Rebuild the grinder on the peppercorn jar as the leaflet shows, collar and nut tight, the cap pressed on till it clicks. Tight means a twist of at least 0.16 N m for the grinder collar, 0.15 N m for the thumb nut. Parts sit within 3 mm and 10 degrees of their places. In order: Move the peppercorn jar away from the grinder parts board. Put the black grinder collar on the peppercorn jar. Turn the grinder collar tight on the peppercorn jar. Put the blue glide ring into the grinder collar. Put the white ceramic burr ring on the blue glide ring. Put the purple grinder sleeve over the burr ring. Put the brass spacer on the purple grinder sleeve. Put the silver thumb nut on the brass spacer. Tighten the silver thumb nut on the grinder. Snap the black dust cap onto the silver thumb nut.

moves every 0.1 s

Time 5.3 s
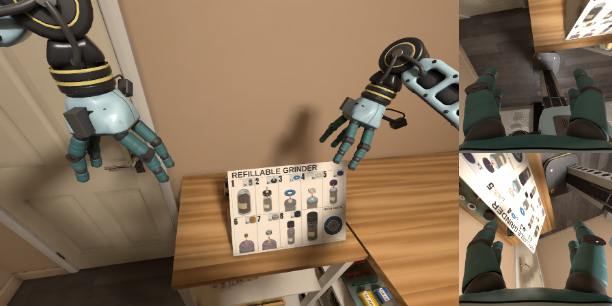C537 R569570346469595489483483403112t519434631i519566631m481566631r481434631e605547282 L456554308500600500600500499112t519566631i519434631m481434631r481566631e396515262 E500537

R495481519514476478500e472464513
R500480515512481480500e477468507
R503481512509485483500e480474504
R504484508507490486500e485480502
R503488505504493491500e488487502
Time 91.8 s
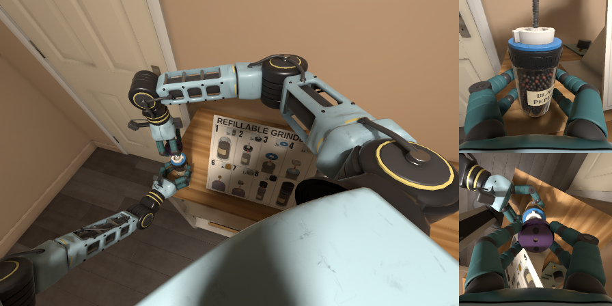C557 R453624335501600501488499599039t519473630i519529631m481530631r481472631e529563335 L453659334544517588589500455049t518532631i519467631m481466631r481533631e407592240 E465557

R499504497 Li498550473m498551473r498450473
Li498550473m498551473r498450473
Li498550473m498551473r498450473
Li498550473m498551473r498450473
Li498550473m498551473r498450473
R501500499 Li498550473m498551473r498450473
Li498550473m498551473r498450473
R502500499 Li498550473m498551473r498450473
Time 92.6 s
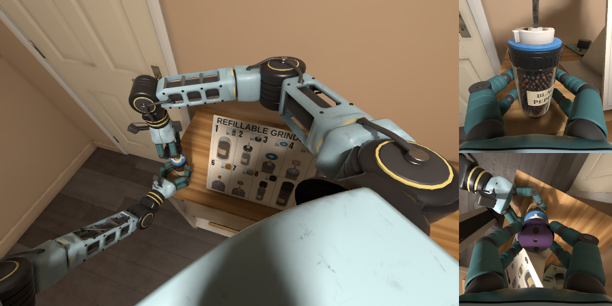C557 R452626334500600500488500599039t519473630i519529631m481530631r481472631e529564335 L453659334544517588589500455049t518532631i519467631m481466631r481533631e407592240 E465557

Li498550473m498551473r498450473
Li498550473m498551473r498450473
Li498550473m498551473r498450473
Li498550473m498551473r498450473
R500500500 Li498550473m498551473r498450473
R500502501 Li498550473m498551473r498450473
R499505501 Li498550473m498551473r498450473
R500508501500501500500 Li498550473m498551473r498450473
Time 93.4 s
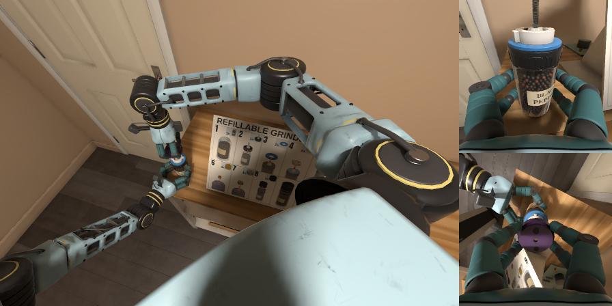C557 R452626335500600500489500599039t519473630i519529631m481530631r481472631e529564335 L453659334544517588589500455049t518532631i519467631m481466631r481533631e407592240 E465557

R500510500 Li498550473m498551473r498450473
R500514500 Li498550473m498551473r498450473
R500517499 Li498550473m498551473r498450473
R500521499 Li498550473m498551473r498450473
R501522499 Li498550473m498551473r498450473
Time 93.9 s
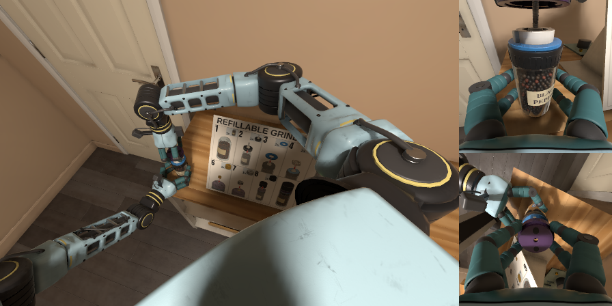C557 R452633335500600500489500599039t519473630i519529631m481530631r481472631e528567334 L453659334544517588589500455049t518532631i519467631m481466631r481533631e407592240 E465557

R501519500 Li498550472m498551473r498451472
R501513500t500513497i500476493 Li498550473m498551473r498450473
R500507500 Li498550473m498551473r498450473
R500503500 Li498550473m498551473r498450473
Li498550473m498551473r498450473
